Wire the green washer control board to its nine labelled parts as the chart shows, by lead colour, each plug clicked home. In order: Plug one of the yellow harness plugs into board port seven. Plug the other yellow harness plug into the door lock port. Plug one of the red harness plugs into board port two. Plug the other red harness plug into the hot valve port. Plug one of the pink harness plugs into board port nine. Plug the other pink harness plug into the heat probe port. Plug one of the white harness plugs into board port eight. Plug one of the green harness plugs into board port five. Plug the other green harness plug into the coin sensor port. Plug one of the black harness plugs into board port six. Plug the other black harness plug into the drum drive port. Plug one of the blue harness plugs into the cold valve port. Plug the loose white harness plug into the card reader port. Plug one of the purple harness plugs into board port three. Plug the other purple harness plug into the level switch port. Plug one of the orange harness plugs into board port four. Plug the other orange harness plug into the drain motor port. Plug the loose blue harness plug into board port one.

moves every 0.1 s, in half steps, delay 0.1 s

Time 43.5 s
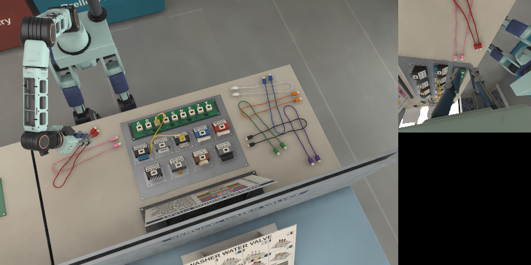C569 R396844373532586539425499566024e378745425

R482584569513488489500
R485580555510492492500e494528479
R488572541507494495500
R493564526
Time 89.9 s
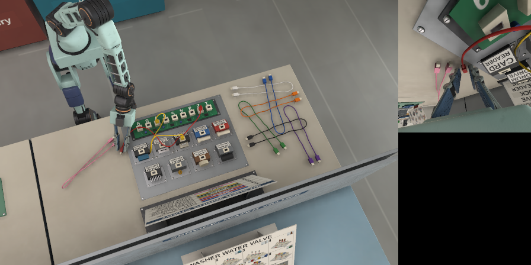C569 R426881377488577438598500482024e422745449

hold
hold
hold
hold
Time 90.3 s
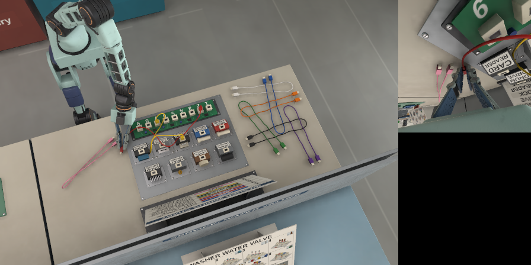C569 R426881379488577438598500482011e422745450

R500496500
R503478501
R504456500
R507440501502502499500
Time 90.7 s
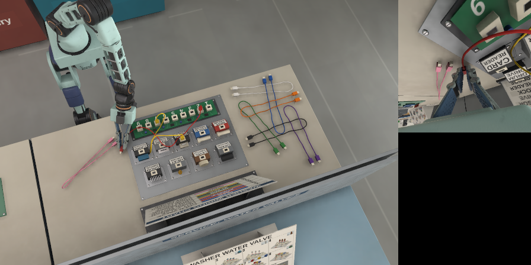C569 R426878379488577438598500482011e421743451

R509432501504504500500
R515430500508508499500
R522430500512510497500
R529432502517514495500
